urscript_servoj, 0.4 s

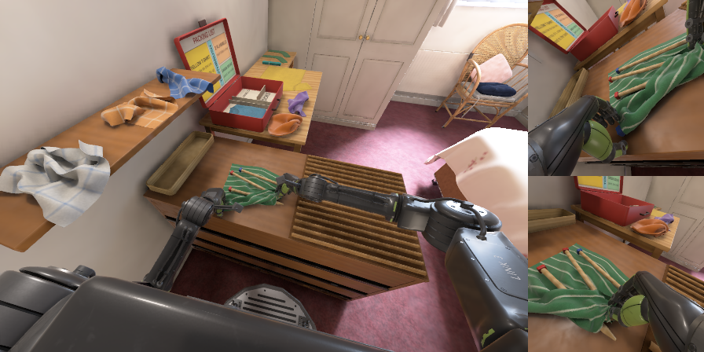R joints 67 23 -99 88 33 -39 89, 512 43 720, -7 40 -91, 98 19 1, 0, tips 15 38 125, 21 51 126, 4 48 126, -12 47 122, -28 49 109. L joints -9 16 -7 124 -4 -76 29, 402 249 712, 7 2 -100, -97 -25 -8, 39, tips 15 -20 124, 21 -74 125, 4 -73 125, -13 -74 122, -28 -77 109. Torso joints 351. Base. Head 12 50. Camera 97 17 1315, 63 13 -77, 21 -98 0
servoj([1.1654, 0.3959, -1.7232, 1.5363, 0.5806, -0.6761, 1.5511]) # right
rq_move(255) # right
set_thumb([0.015, 0.038, 0.125]) # right
set_index([0.021, 0.051, 0.126]) # right
set_middle([0.004, 0.048, 0.126]) # right
set_ring([-0.012, 0.047, 0.122]) # right
set_little([-0.028, 0.049, 0.109]) # right
servoj([-0.1485, 0.2809, -0.1252, 2.1699, -0.0767, -1.3338, 0.5035]) # left
rq_move(153) # left
set_thumb([0.015, -0.020, 0.124]) # left
set_index([0.021, -0.074, 0.125]) # left
set_middle([0.004, -0.073, 0.125]) # left
set_ring([-0.013, -0.074, 0.122]) # left
set_little([-0.028, -0.077, 0.109]) # left
set_torso([0.351])
set_base([0.000, 0.000, 0.0000])
set_head([0.2083, 0.8722])

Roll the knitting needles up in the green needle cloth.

set_thumb([0.016, 0.049, 0.121]) # right
set_index([0.020, 0.044, 0.123]) # right
set_middle([0.004, 0.045, 0.125]) # right
set_little([-0.028, 0.048, 0.109]) # right
servoj([-0.1366, 0.2907, -0.1228, 2.1842, -0.0533, -1.3537, 0.4882]) # left
rq_move(148) # left
set_thumb([0.015, -0.019, 0.124]) # left
set_index([0.021, -0.075, 0.125]) # left
set_middle([0.004, -0.074, 0.125]) # left
set_base([0.000, 0.000, -0.0002])
set_head([0.2061, 0.8725])
